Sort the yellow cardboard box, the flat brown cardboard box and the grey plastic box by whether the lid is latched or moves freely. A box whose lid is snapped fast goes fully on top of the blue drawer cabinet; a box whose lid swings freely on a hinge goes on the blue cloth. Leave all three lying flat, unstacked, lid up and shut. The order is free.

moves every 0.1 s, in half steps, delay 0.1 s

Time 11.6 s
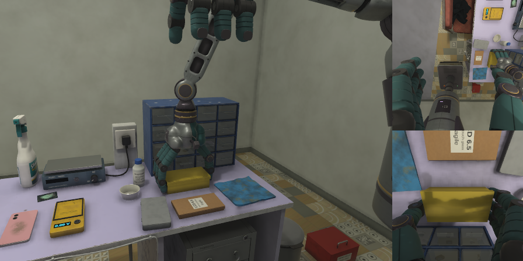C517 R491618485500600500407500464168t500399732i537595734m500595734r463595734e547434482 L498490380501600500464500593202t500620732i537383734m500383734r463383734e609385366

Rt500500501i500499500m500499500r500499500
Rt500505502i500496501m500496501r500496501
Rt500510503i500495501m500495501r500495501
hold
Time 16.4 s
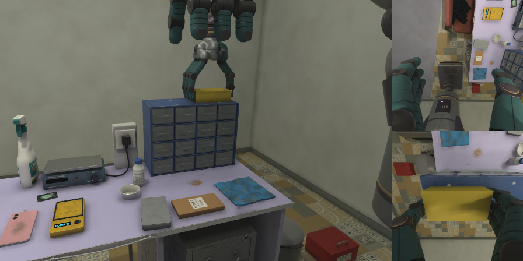C517 R516542546500600500407500464171t500397732i537596734m500596734r463596734e592382507 L498490380501600500464501593202t500620732i537383734m500383734r463383734e608385366

R502438476500508500500t500489500i500513500m500513500r500513500
R502426452500516500500t500504500i500496500m500496500r500496500
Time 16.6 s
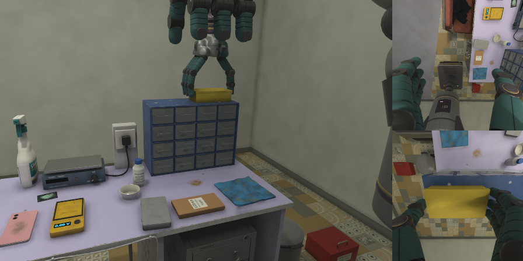C517 R516537545500600500407500464182t500392732i537602734m500602735r463602735e594381506 L498490380501600500464501593202t500620732i537383734m500383734r463383734e608385366

R499440421500522498500t500517500i500488500m500488500r500488500
R499466394500528498500i500488500m500488500r500488500
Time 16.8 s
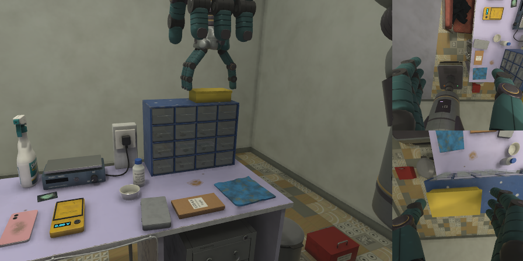C517 R516532541499600500405499469188t500389732i537605734m500605735r463605735e598377504 L498490380501600500464501593202t500620732i537383734m500383734r463383734e608385366

R496496384500532498500t500511499i500490500m500490500r500490500
R496510384500532498500i500488500m500488500r500488500
